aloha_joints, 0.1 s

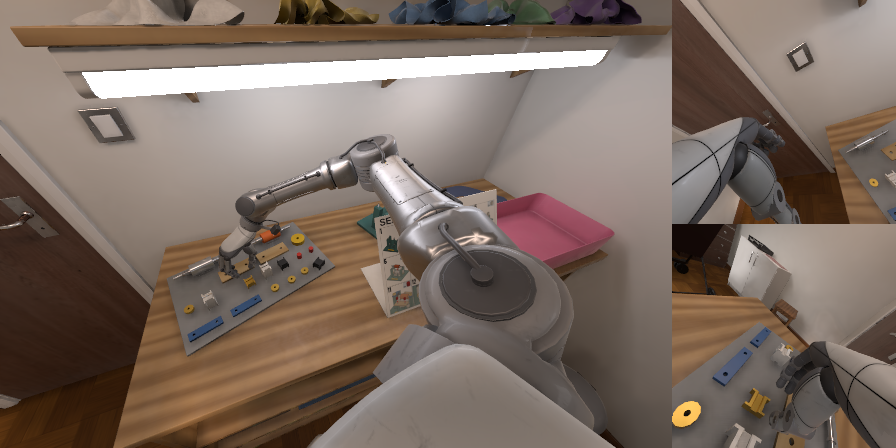R joints 71 55 -85 92 116 -40 -50, 651 -170 65, 0 3 -100, 12 99 3, 32, tips 15 26 134, 25 74 135, 7 75 135, -12 75 131. L joints 82 57 -49 120 69 -99 74, 633 149 438, 0 0 -100, -100 0 0, 104, tips 9 10 133, 25 -112 135, 6 -113 135, -11 -113 131. Torso joints 749. Base. Head -44 41. Camera 117 -59 656, 54 -53 -66, -70 -72 0
[1.438, 0.992, -0.857, 2.089, 1.205, -1.736, 1.300, 1.00, 0.009, 0.010, 0.133, 0.025, -0.112, 0.135, 0.006, -0.113, 0.135, -0.011, -0.113, 0.131, 1.241, 0.958, -1.486, 1.601, 2.028, -0.692, -0.877, 0.31, 0.015, 0.026, 0.134, 0.025, 0.074, 0.135, 0.007, 0.075, 0.135, -0.012, 0.075, 0.131, 0.749, 0.000, 0.000, 0.000, -0.770, 0.714]

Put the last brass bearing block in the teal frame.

[1.439, 0.992, -0.857, 2.090, 1.205, -1.737, 1.300, 1.00, 0.009, 0.010, 0.133, 0.025, -0.112, 0.135, 0.006, -0.113, 0.135, -0.011, -0.113, 0.131, 1.236, 0.966, -1.496, 1.626, 2.013, -0.673, -0.864, 0.33, 0.015, 0.024, 0.133, 0.025, 0.076, 0.135, 0.007, 0.077, 0.135, -0.012, 0.077, 0.131, 0.749, 0.000, 0.000, 0.000, -0.770, 0.714]
